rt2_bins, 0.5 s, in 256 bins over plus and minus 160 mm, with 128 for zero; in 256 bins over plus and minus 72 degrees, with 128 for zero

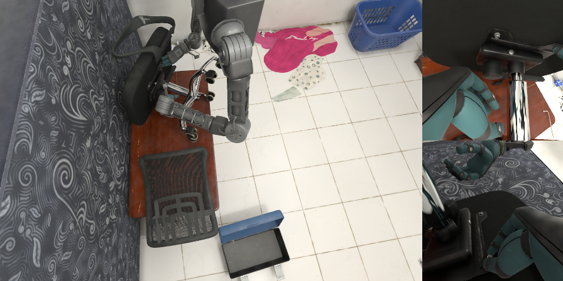R 295 -111 689, 81 -21 -55, 51 71 48, 0, tips 15 37 124, 16 58 126, 6 44 64, -10 43 57. L 287 93 667, -69 -38 -62, -73 42 55, 22, tips 15 -29 124, 21 -66 126, 4 -66 125, -12 -66 122. Base. Camera 322 795 1839, -12 -32 -94, -95 32 1

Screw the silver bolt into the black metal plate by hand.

0 127 127 128 128 128 128 236 127 119 129 127 137 129 128 128 130 128 128 129 128 128 128 128 128 128 196 128 128 128 128 128 128 128 128 128 128 128 128 128 128 128
